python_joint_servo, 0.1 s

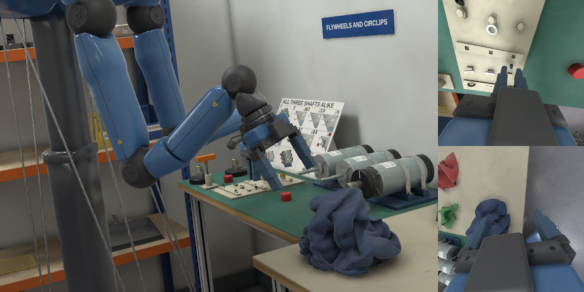R joints 12 6 125 0 -105 33, 506 -306 259, 43 -9 -90, -65 -72 -24, 94. L joints 53 4 93 0 -97 -17, 313 520 55, 0 0 -100, 58 -82 0, 19. Torso joints 753. Camera 595 -1547 562, -19 97 -18, 98 17 -11
right.servo_j([0.209, 0.101, 2.184, -0.001, -1.830, 0.573])
right.gripper.move(0.094)
left.servo_j([0.917, 0.073, 1.618, 0.000, -1.694, -0.301])
left.gripper.move(0.019)
torso.move(0.753)

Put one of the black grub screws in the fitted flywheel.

left.servo_j([0.916, 0.074, 1.599, -0.003, -1.676, -0.305])
